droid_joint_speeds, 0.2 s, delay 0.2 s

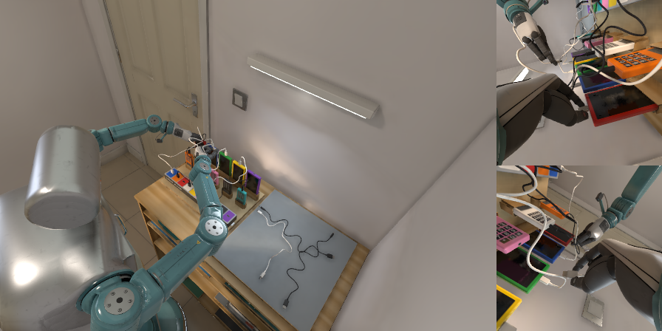R joints 78 -10 -84 60 11 -23 -19, 620 229 1039, 94 19 -28, -20 98 0, 1, tips 12 36 124, 20 59 125, 7 45 63. L joints 45 59 -37 76 125 -33 -128, 641 400 988, 87 6 -49, -15 98 -15, 1, tips 13 -37 124, 16 -60 126, 6 -45 63. Torso joints 319. Base. Camera 130 -502 1843, 49 50 -71, 77 -63 9

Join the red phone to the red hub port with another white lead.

[0.00, 0.00, 0.00, 0.00, 0.00, 0.00, 0.00, 1.00, 0.000, 0.000, 0.000, 0.000, 0.000, 0.000, 0.000, 0.000, 0.000, 0.30, 0.23, -0.47, 0.37, -0.65, 0.38, 0.70, 0.94, 0.002, 0.018, 0.000, 0.000, -0.015, 0.001, 0.000, 0.003, 0.006, 0.000, 0.000, 0.000, 0.00]
